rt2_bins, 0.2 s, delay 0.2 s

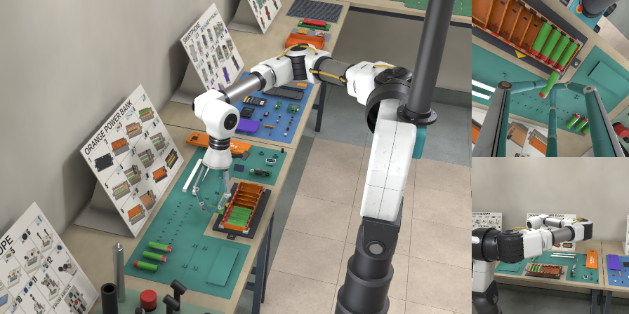R 472 -100 55, 1 12 -99, -2 99 12, 10, tips 0 -15 197, 3 9 196, -4 9 195. Base. Camera 65 1356 1227, 19 -81 -55, -96 -27 6

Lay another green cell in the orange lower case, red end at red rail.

0 112 109 127 132 128 128 174 128 128 128 128 128 128 128 128 128 128 128 128
